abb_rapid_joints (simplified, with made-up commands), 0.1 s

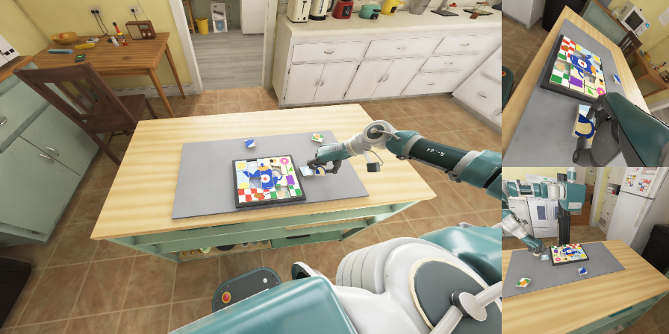R joints 91 98 -112 104 -60 50 111, 375 -401 46, 0 -1 -100, 56 83 -1, 19, tips 17 22 107, 17 70 108, 6 44 63, -10 41 57, -22 41 52. Torso joints 655. Base. Camera 120 -30 576, 55 -19 -81, -33 -94 0
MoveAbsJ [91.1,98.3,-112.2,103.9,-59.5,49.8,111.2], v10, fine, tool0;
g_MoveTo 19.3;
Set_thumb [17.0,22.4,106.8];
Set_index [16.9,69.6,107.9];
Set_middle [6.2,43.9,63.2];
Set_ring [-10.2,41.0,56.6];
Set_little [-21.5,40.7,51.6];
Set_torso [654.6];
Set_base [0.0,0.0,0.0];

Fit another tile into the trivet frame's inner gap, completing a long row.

MoveAbsJ [89.6,91.2,-111.2,106.6,-60.9,47.9,114.0], v400, fine, tool0;
g_MoveTo 4.7;
Set_thumb [16.8,25.3,105.4];
Set_index [17.9,63.7,105.9];
Set_middle [6.2,44.9,62.5];
Set_ring [-10.1,42.9,55.8];
Set_little [-21.4,41.5,50.7];
Set_base [0.1,0.0,0.0];
